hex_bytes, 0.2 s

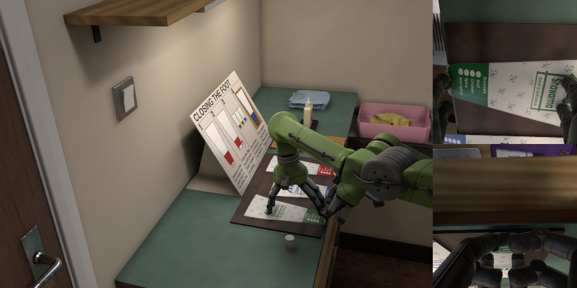R 262 769 1003, -47 87 17, -34 0 -94, 0, tips 0 0 147, 18 11 108, -18 11 108, -18 -11 109. L 178 761 1036, 14 99 -5, -93 15 34, 126, tips 18 74 147, 18 -74 147, -18 -74 147, -18 74 146. Base. Camera 1572, -3 46 89, 100 6 0

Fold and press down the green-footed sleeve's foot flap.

7E37FD817800800800FFF800800800800800800800800800800800800800800800800800800000800800800800800800800800800800800800800800800
